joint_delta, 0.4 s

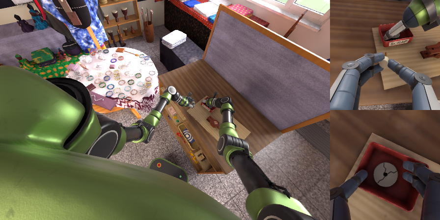R joints -6 33 44 49 -59 58, 747 -84 43, 50 5 -87, 11 -99 0, 67, tips 0 -43 146, 12 42 146, -12 41 146. L joints 0 17 71 62 -87 24, 651 45 104, 59 -53 -61, -67 -74 0, 4, tips 0 12 143, 12 -9 146, -12 -9 146. Torso joints 762. Base. Camera 95 28 890, 44 21 -87, 43 -90 0

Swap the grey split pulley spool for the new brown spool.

R545418697490375491501t500500500m500500500 L500500501500500501496t500475487i500525486m500522488 B500500500
